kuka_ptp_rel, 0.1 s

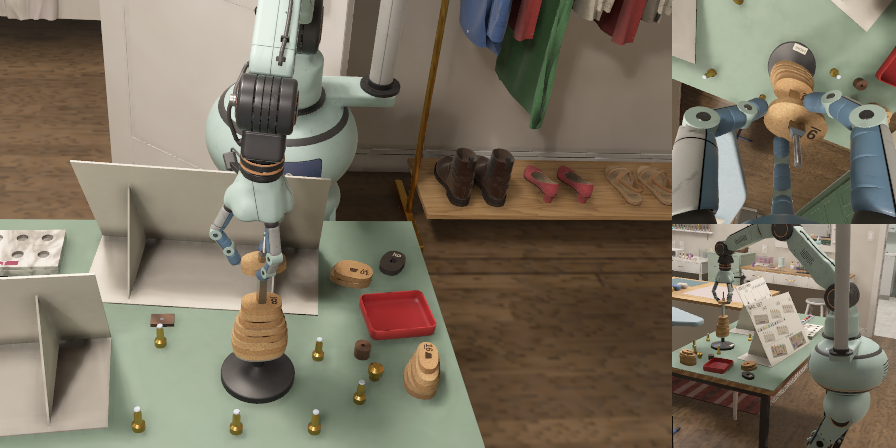R joints 8 37 73 -1 64 -93, 592 -94 243, 0 -3 -100, 8 100 -3, 44, tips 0 -26 145, 29 14 146, -28 13 146. Torso joints 310. Base. Camera 1527 -155 991, -80 15 -58, 12 99 9

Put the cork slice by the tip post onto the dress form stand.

PTP_REL {A1 1.80, A2 0.66, A3 -0.07, A4 4.80, A5 0.29, A6 -3.90}
GRIP(29.5)
SET_thumb({thumb_x 0.0, thumb_y -4.2, thumb_z 1.1})
SET_index({index_x 4.5, index_y 2.7, index_z 2.6})
SET_middle({middle_x -4.1, middle_y 3.8, middle_z 2.6})
